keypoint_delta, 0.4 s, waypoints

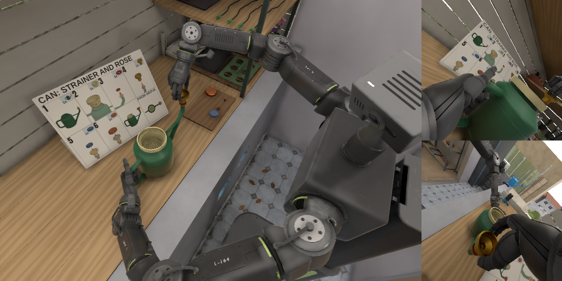R -54 599 643, 0 100 0, -38 0 -92, 50, tips 13 8 105, 20 71 105, 5 71 105, -9 34 55, -18 33 50. L -177 735 411, 55 -1 84, 84 1 -55, 0, tips 57 -79 67, 19 -36 49, 4 -35 44, -10 -35 44, -24 -39 54. Base. Camera 834, 7 81 59, 100 -9 0

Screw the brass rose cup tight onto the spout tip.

R500500500491500480508500521t503535491i499481497m500483495r500500497l500500498 L500500500500502500500503500t497498500i500498498m500497499r500499498l500499499 B500500500
